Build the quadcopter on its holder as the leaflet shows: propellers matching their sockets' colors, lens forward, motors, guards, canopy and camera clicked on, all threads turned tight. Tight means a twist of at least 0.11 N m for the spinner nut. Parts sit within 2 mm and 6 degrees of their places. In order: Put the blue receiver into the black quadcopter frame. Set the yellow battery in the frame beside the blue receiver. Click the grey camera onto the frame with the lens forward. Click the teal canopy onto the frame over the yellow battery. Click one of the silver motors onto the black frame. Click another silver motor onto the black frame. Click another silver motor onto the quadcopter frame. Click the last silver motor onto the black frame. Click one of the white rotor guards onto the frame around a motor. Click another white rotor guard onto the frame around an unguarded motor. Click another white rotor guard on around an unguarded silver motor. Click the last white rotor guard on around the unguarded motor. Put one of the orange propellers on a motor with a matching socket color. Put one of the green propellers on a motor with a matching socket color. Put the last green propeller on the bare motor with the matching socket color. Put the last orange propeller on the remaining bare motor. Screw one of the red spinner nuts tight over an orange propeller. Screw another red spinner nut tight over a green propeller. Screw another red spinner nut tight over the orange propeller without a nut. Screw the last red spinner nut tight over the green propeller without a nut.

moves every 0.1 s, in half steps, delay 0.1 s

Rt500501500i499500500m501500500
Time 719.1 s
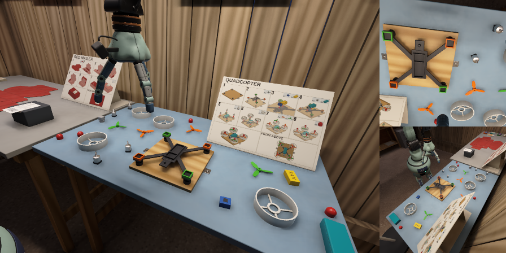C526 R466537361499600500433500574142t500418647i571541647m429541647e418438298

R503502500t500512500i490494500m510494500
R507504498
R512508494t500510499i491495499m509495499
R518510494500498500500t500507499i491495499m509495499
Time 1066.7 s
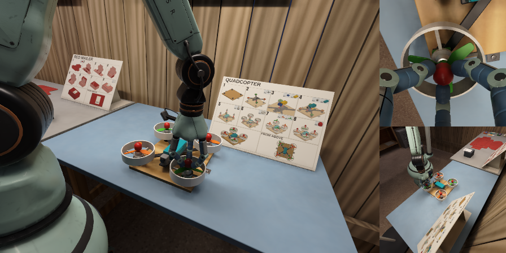C526 R504578352500600500592500540022t500482647i517510647m483510647e456444337

R500500500500506500500t500506498i496497498m504497498
R498502499500514500500t500510496i491495495m509495495
R500502500500526500500t500511496i489494494m510494494
R500500500500554500500t500509496
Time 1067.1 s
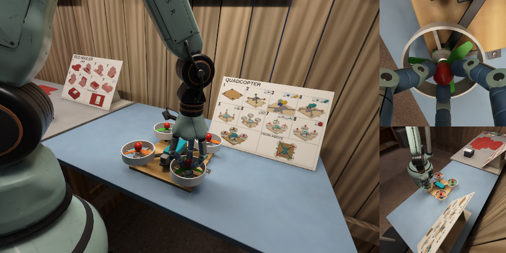C526 R504578352500600500595500532019t500483647i516509646m485510646e456444337

R500500500500584500500m509493495
R500502500502596501500t500510496i489494494
R500502500502596501500i488494493m510492494
R500502500500598500500i488494494
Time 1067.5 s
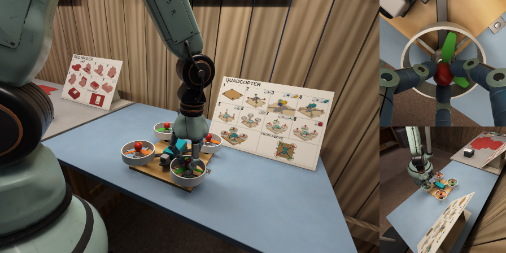C526 R504579352500600500596500471019t500484647i516509646m485510646e457444337

R500502500500598500500
R500500500500598500500
R500500500500596500500
R500502500501596498500
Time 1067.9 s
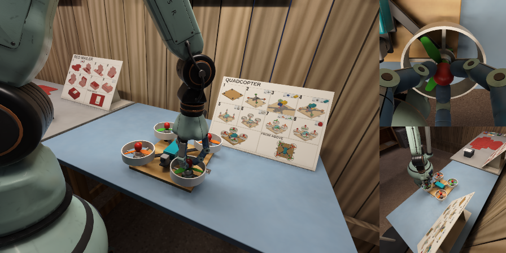C526 R504579352500600500551500414019t500484647i516509646m485509646e457444337

R501502498501598498500
R501500498500600500500
R500500500500596500500
R500502500500598500500
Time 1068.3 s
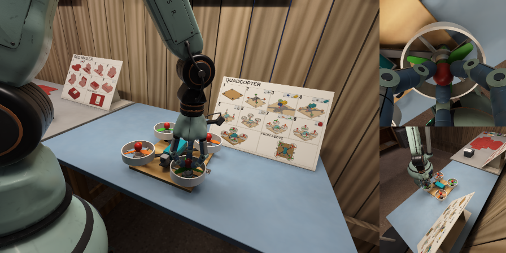C526 R504579352500600500479500402019t500484647i516509646m485509646e457444337

R498500499500596500500
R498500499500596500500
R500502500500592500500
R500500500500556500500
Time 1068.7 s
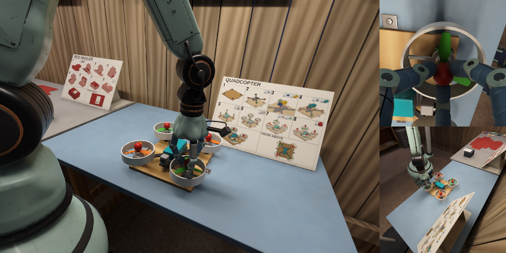C526 R504579352500600500419500441019t500484647i516509646m485509646e457444337

R500500500500520500500
hold
hold
R498500499500498500500t500508496i491495496m508494496
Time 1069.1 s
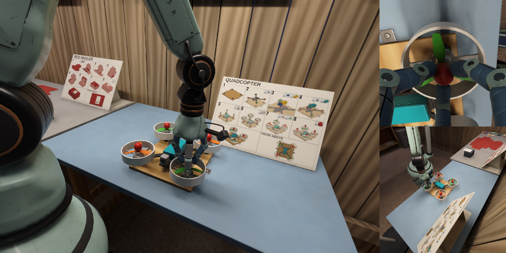C526 R504579352500600500410500456019t500484647i516509646m485509646e457444337

R498500499500496500500t500503499i497498499m503498499
R498500499500492500500t500499500i501501500m499501500
R498500499500482500500t500497500i503502500m497502500
R498500499500448500500t500496500i504502500m496502500
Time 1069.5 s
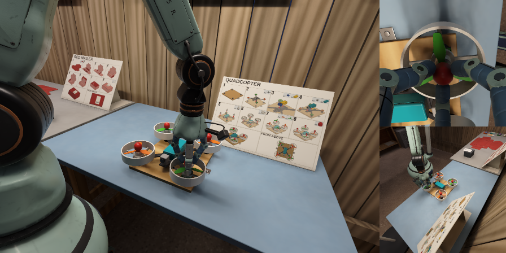C526 R504579352500600500413500451022t500482647i517510646m484509646e457444337

R500500500500414500500m497502500
R500500500500396500500i501500500m500501500
R500500500500392500500t500498500m500501500
R500498500498394499500
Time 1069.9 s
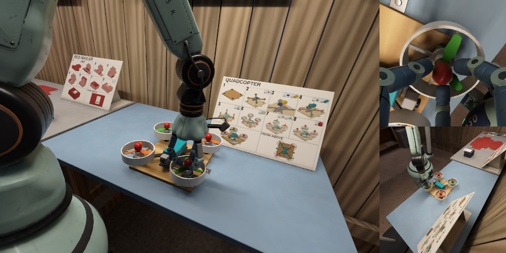C526 R504579352500600500461500408028t500478647i520511646m481511646e457444337

R501498498498396499500m499500500
R500500500499394502500t500500499i500501500
R500502500499394502500
R500500500500394500500
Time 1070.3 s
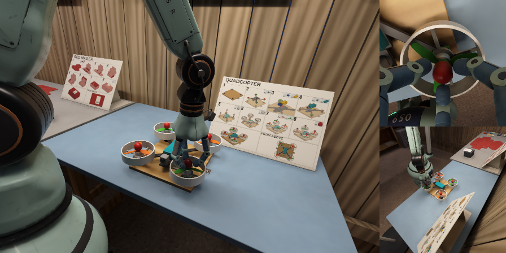C526 R504578352500600500539500408029t500477647i519511646m481512646e456444337

R500500500500394500500
R500500500500394500500
R500500500500392500500
R500500500498394499500
